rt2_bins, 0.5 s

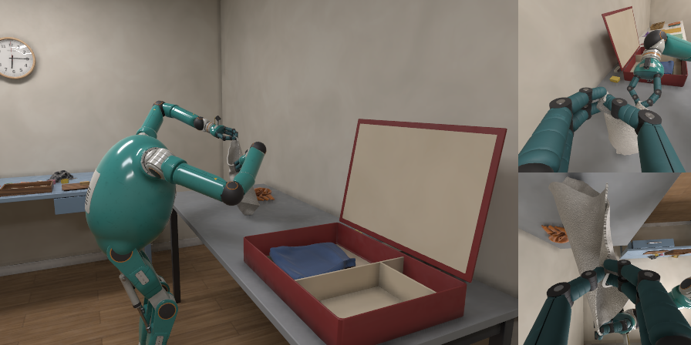R 469 -85 280, 1 87 -49, -100 2 0, 0, tips 0 -7 143, 12 7 145, -12 7 145. L 487 38 420, 55 -79 -28, -83 -47 -31, 0, tips 0 5 142, 12 -5 144, -12 -7 145. Base. Camera -251 -1802 608, 42 89 -18, 90 -43 0

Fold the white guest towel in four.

0 127 122 136 119 129 128 255 128 128 128 128 128 128 128 128 128 128 130 126 112 167 143 255 128 128 128 128 128 128 128 128 128 128 128 128
